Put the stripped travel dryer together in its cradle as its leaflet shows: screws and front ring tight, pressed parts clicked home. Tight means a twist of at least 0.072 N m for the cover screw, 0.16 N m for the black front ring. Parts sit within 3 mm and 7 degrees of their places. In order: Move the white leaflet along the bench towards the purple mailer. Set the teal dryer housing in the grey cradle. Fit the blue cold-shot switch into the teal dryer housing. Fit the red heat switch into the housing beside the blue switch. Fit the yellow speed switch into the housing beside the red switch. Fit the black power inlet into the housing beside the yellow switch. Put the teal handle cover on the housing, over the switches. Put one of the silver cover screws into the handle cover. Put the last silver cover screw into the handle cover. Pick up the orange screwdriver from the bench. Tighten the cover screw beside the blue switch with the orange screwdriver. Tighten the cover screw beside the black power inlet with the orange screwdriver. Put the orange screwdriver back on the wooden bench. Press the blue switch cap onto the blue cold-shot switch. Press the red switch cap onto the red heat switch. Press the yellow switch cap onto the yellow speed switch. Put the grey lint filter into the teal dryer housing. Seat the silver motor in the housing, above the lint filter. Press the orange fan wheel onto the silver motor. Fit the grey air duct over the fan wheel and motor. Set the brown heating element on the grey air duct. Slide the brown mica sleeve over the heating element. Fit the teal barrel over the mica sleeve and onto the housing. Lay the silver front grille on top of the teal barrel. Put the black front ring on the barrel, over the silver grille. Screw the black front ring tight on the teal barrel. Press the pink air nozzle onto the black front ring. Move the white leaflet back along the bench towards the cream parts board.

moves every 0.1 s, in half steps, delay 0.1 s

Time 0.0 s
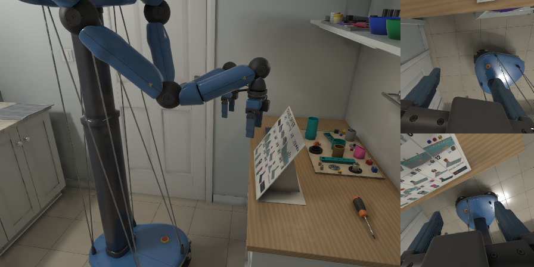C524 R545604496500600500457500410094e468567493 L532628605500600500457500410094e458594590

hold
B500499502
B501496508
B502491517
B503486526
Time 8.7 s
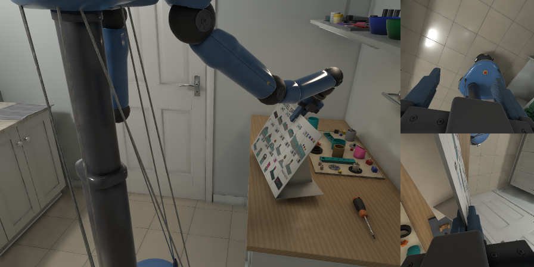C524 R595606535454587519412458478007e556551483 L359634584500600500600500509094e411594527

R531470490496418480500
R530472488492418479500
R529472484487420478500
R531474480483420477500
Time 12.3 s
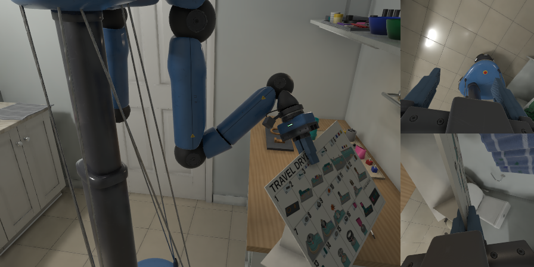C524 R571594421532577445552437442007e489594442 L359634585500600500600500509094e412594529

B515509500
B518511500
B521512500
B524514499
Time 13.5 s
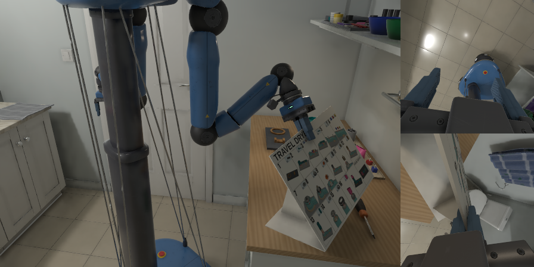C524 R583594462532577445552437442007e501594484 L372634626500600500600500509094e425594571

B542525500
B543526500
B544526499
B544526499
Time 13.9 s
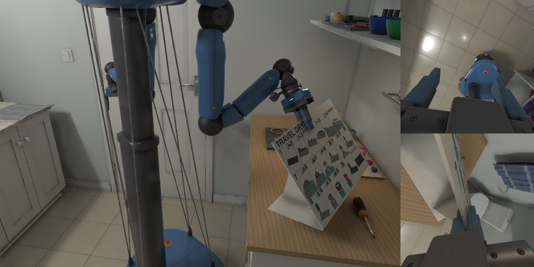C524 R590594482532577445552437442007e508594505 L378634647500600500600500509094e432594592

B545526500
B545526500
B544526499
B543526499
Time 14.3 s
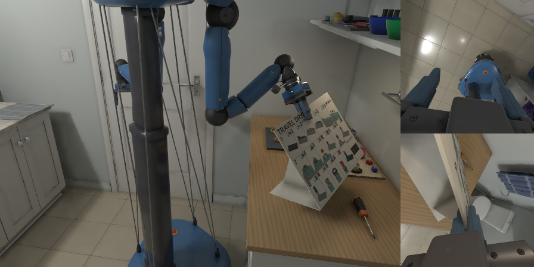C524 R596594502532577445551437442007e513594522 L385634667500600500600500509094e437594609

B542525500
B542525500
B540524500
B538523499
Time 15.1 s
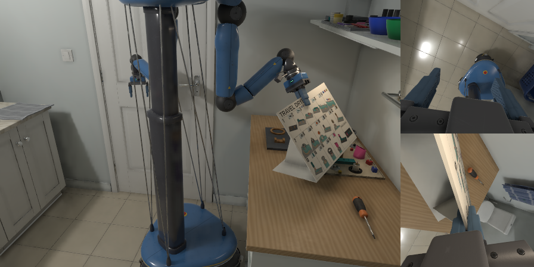C524 R609594543532577445551437442007e526594565 L398634708500600500600500509094e450594653

B528516500
B525515500
B522513499
B519511499
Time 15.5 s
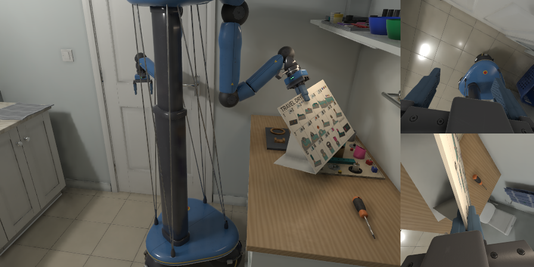C524 R613594556532577445551437442007e530594578 L402634722500600500600500508094e454594665

B515509500
B512507500
B509505500
B506504500
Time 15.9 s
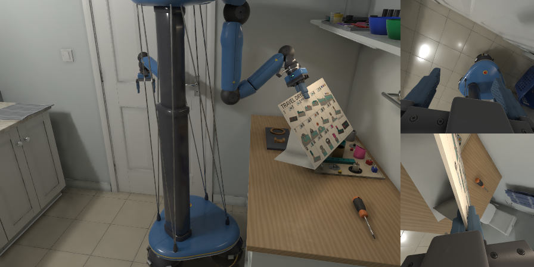C524 R615594563532577445551437442007e532594584 L404634729500600500600500508094e456594671

hold
hold
hold
hold
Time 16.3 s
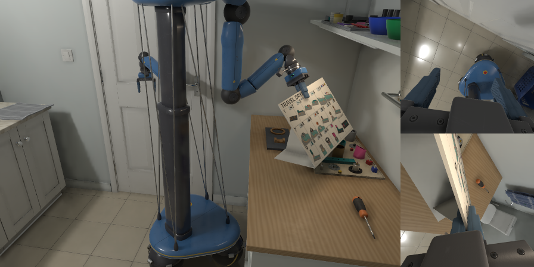C524 R615594564532577445551437442007e532594585 L405634730500600500600500508094e456594672

hold
hold
hold
R494496481500502498500
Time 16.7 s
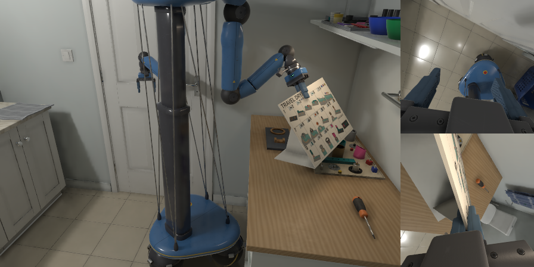C524 R615594564532577445551437442007e532594585 L405634730500600500600500508094e456594672

R486494454500506500500
R476492423500514502500
R470492398498520502500
R465494383498526502500
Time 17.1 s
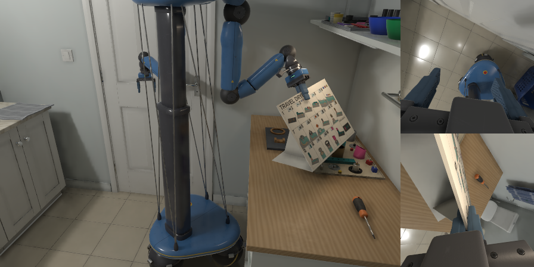C524 R611593552527578444548439437007e532594585 L404634730500600500600500508094e456594672

R461496375501532504500
R459500376501536504500
R459504374501538506500
R459506376501540506500
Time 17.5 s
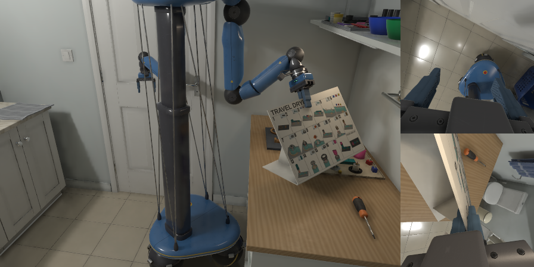C524 R603593524509580441534442426007e540594583 L404634730500600500600500508094e456594672

R459510376503542505500
R460516378503540503500
R462520377503538503500
R462526379505536503500
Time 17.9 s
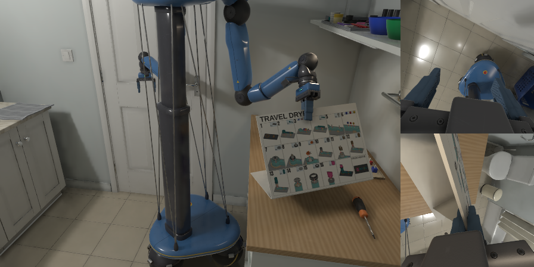C524 R594597497487582444511446417007e551592570 L405634730500600500600500508094e456594672

R463532383505534503500
R466538387503530503500
R467544395502524502500
R473542414500518500500
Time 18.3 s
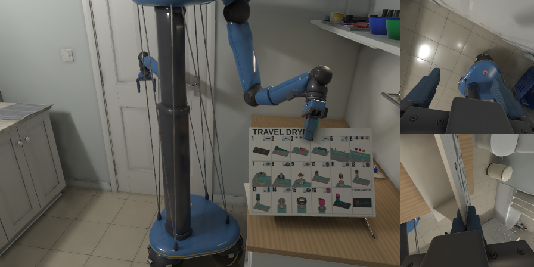C524 R585605471472584453492449414007e557586555 L405634730500600500600500508094e456594672

R480536433500512500500
R488524455500506500500
R494512473
R499504488498502500500
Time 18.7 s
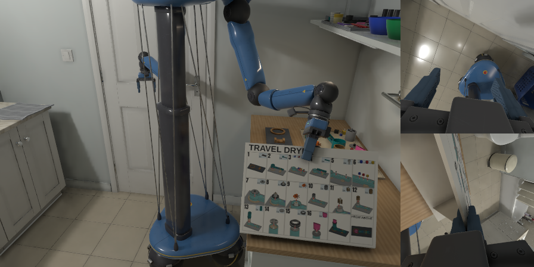C524 R581613457468584457485451414007e558583548 L404634730500600500600500508094e456594672

hold
hold
hold
hold
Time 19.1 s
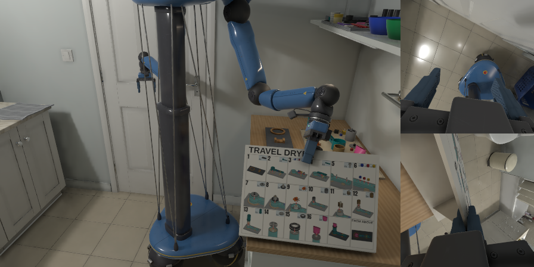C524 R581613456467584457484450415007e559583547 L405634730500600500600500508094e456594672

R500502500
R500508500
R500510500
R502508500500498500500
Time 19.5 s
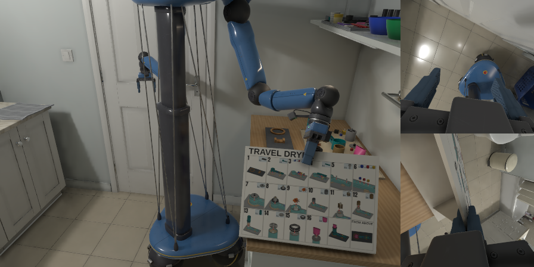C524 R581615456467584457484450415007e559583548 L404634730500600500600500508094e456594672

R502508500
R500508500
R498508500
R498510500
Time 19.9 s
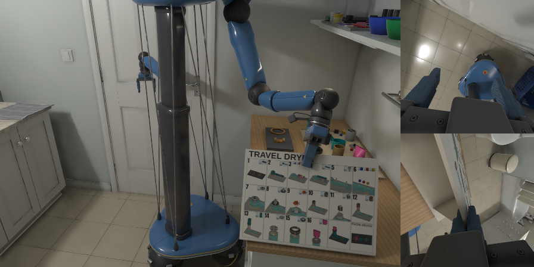C524 R581617456468584457485451414007e558583548 L405634730500600500600500508094e456594672

R500508500
hold
R500500502
hold
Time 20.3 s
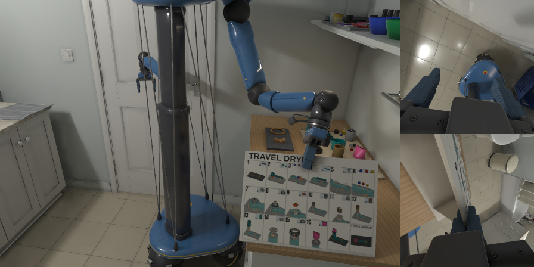C524 R581619456468584456485450415007e558583548 L404634730500600500600500508094e456594672

hold
R500500500502500500521
hold
hold
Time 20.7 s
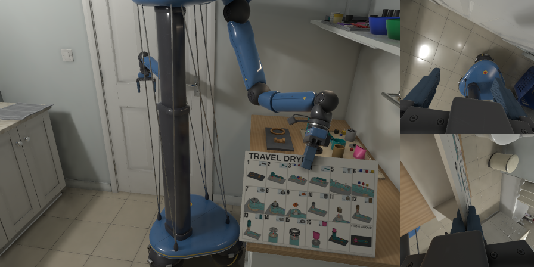C524 R581619456468584457485450414007e558583548 L404634730500600500600500508094e456594672

hold
hold
hold
R500494502
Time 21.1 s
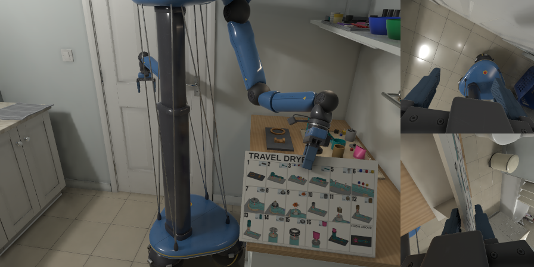C524 R581619456468584457485451414028e558583548 L404634730500600500600500508094e456594672

R506482509
R512468516
R517454523
R520450526
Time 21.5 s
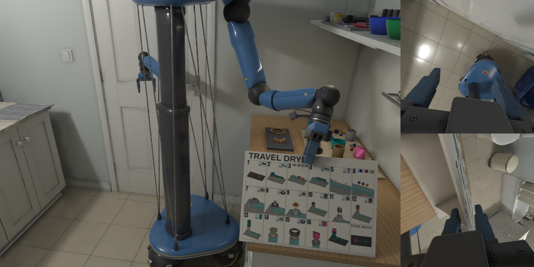C524 R584612459468584457485451414028e559583549 L404634730500600500600500508094e456594672

R519454523
R514466517
R506484507
R500496500
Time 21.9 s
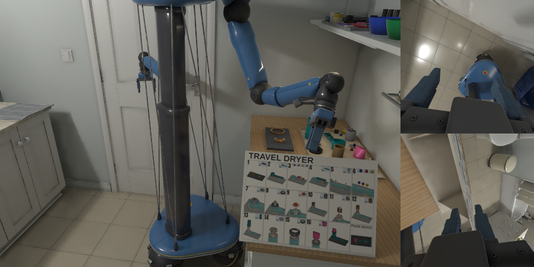C524 R587605463468584457485451414028e561583549 L404634730500600500600500508094e456594672

hold
R500500500
E496500
E479501
E452502
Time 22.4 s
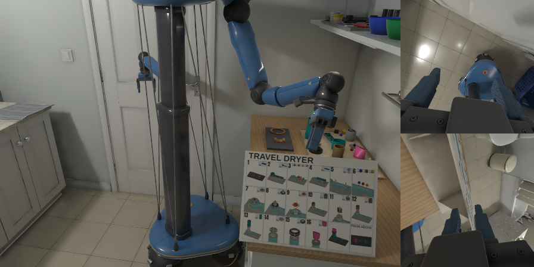C524 R587605463468584457485451414028e561583549 L404634730500600500600500508094e456594672

E420504
E390505
E367506
E353506
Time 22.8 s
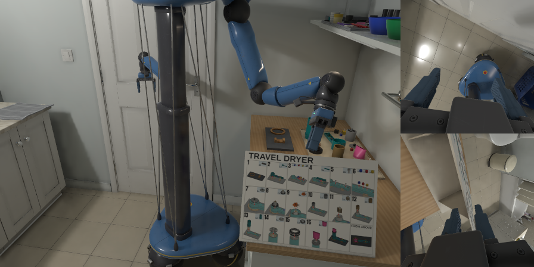C524 R587605463468584457485451414028e561583549 L404634730500600500600500508094e456594672

E348506
E354506
E369506
E393505
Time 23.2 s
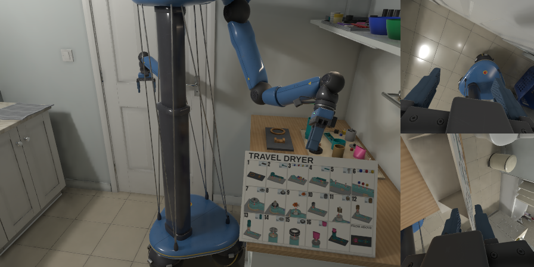C524 R587605463468584457485451414028e561583549 L404634730500600500600500508094e456594672

E424503
hold
hold
hold
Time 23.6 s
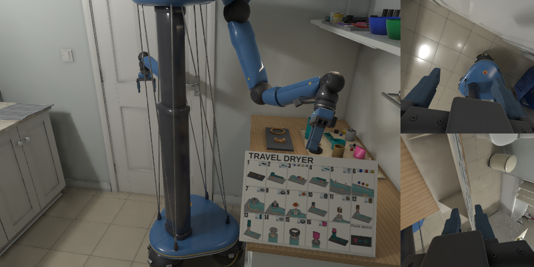C524 R587605463468584457485451414028e561583549 L404634730500600500600500508094e456594672

hold
hold
hold
hold
R512500516498506498520
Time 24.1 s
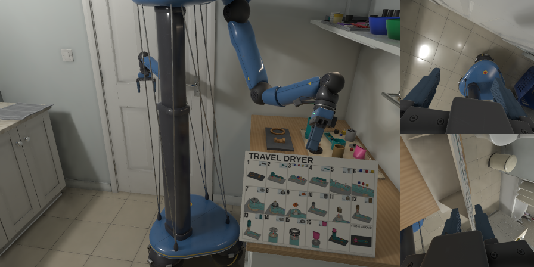C524 R587605463468584457485451414028e561583549 L404634730500600500600500508094e456594672

R530502536496514492500
R552508560496530482500
R568518578500544472500
R574528582504558462500
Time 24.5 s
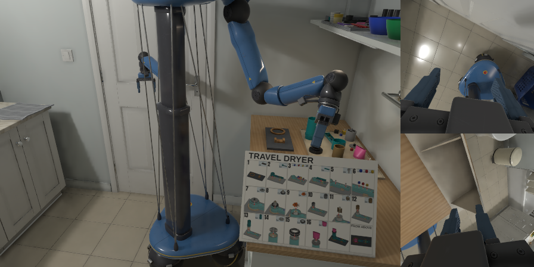C524 R595606473469587460466451420038e563583552 L404634730500600500600500508094e456594672

R572536576506568452500
R566534570510572448500
R560526568514572448500
R558516572514574452500
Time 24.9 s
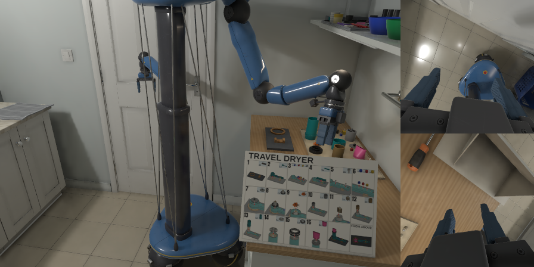C524 R612614491489597479413481454048e565584556 L405634730500600500600500508094e456594672

R554508578514576456500
R552500584510580462500
R552496590506582468500
R552496594498584474500
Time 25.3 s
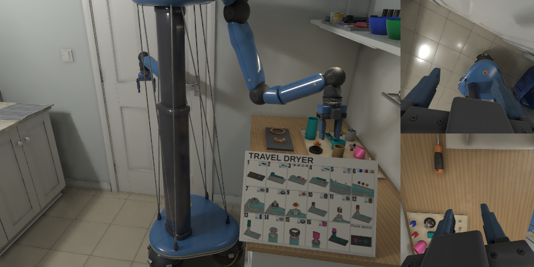C524 R622615507506599487400507504048e562587561 L404634730500600500600500508094e456594672

R550496598492580480500
R544496592490566488500
R536498580492550494500
R526500558494532498500
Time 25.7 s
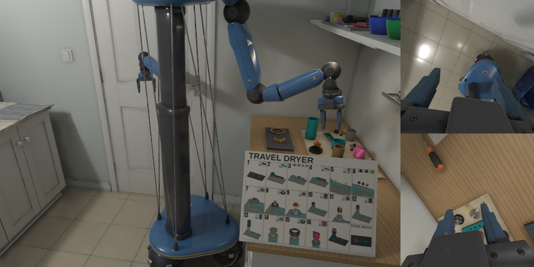C524 R634614530508596475421522557048e562590574 L404634730500600500600500508094e456594672

R516502536496518500500
R508500518
hold
R500498500500500500500
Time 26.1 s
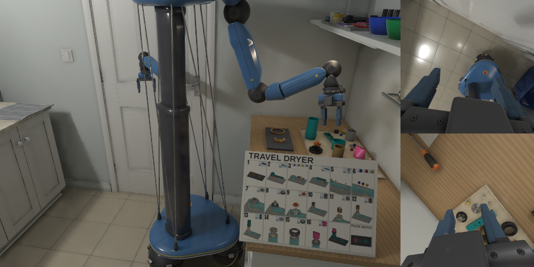C524 R636614535506596472426523563048e563589575 L405634730500600500600500508094e456594672

hold
R500502500
R500508500e500508500 L500506500e500508500
R500518500e500520500 L500518500e500520500
R500530500e500532500 L500532500e500532500
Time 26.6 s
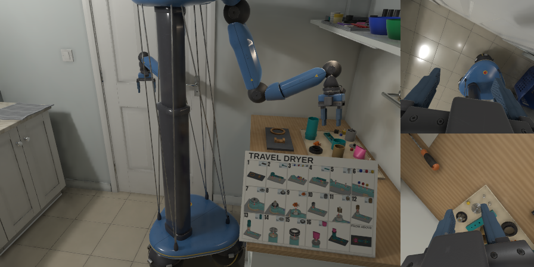C524 R636615535506596472426523563048e563590575 L404635730500600500600500508094e456595672

R500542500e498540500 L500542500e500538500
R500552500e496542500 L500552500e502542498
R500548500e498542500 L500548500e502542498
R498542500e498542500 L500542500e500542500
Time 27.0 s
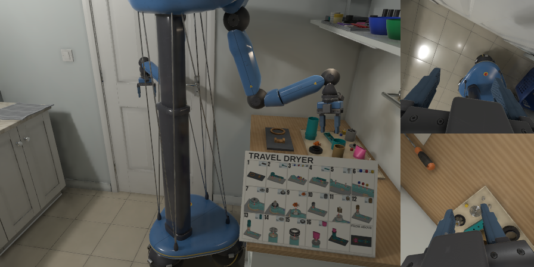C524 R636626535506596472426523563048e563601576 L404646730500600500600500508094e457605672

R498540500e500542500 L500540500e500542500
R500540498e500542500 L500540500e500542500
R500542498e500540500 L500540500e500540500
R500540500e500540500 L500540500e500540500
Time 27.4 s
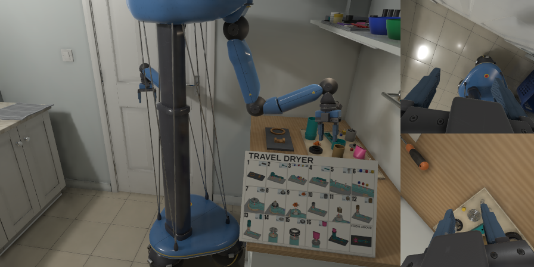C524 R636634535506596472426523563048e562608576 L404654730500600500600500508094e457612672

R500540502e500540500 L500540500e500540500
R500538500e500540500 L500538500e500540500
R500538500e500540500 L500538500e500540500
R500536500e502540500 L500538500e500540500
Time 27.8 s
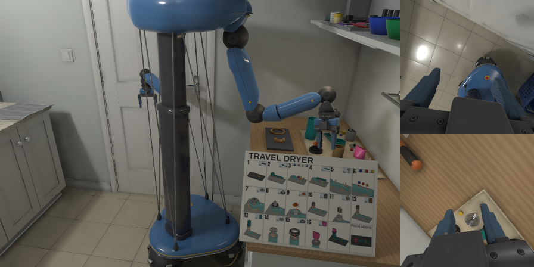C524 R636644535506596472426523563048e562619576 L404664730500600500600500508094e457623672

R500530500e504538498 L500530500e498540502
R500516500e504528498 L500516500e498530502
R500504500
hold
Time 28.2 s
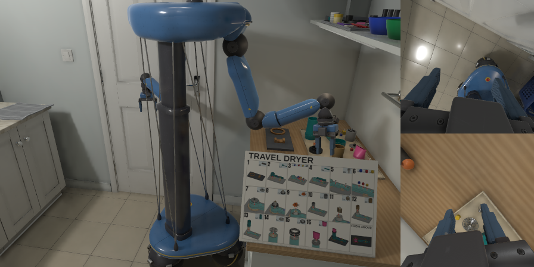C524 R636649535506596472426523563048e563625575 L405669730500600500600500508094e456629672

hold
hold
hold
R512498516500498500500
